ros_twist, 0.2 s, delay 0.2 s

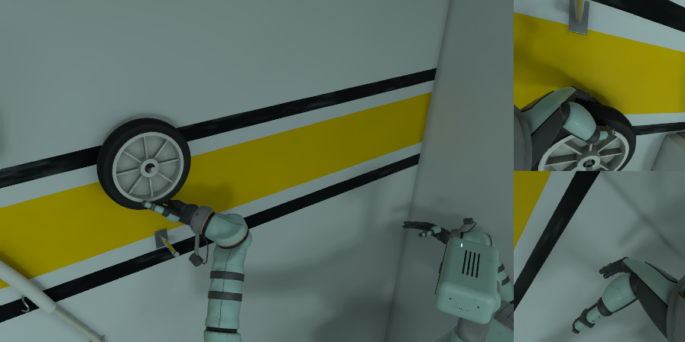R 406 -354 1387, 42 90 9, 89 -39 -25, 81, tips 13 -10 103, 18 89 104, 3 90 105. L 502 499 1742, 23 81 53, -97 15 20, 36, tips 14 -20 104, 18 -69 105, 4 -69 105. Camera -312 751 2251, 73 -49 -47, -55 -83 0

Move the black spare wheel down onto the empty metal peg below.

right_twist: {linear: {x: 0.000, y: 0.000, z: 0.000}, angular: {x: 0.00, y: 0.00, z: 0.00}}
right_gripper: {position: 0.081}
right_thumb: {thumb_x: 0.000, thumb_y: 0.000, thumb_z: 0.000}
right_index: {index_x: 0.000, index_y: 0.000, index_z: 0.000}
right_middle: {middle_x: 0.000, middle_y: 0.000, middle_z: 0.000}
left_twist: {linear: {x: -0.056, y: -0.001, z: 0.007}, angular: {x: 0.00, y: 0.00, z: 0.00}}
left_gripper: {position: 0.022}
left_thumb: {thumb_x: 0.000, thumb_y: 0.000, thumb_z: 0.000}
left_index: {index_x: 0.000, index_y: 0.000, index_z: 0.000}
left_middle: {middle_x: 0.000, middle_y: 0.000, middle_z: 0.000}
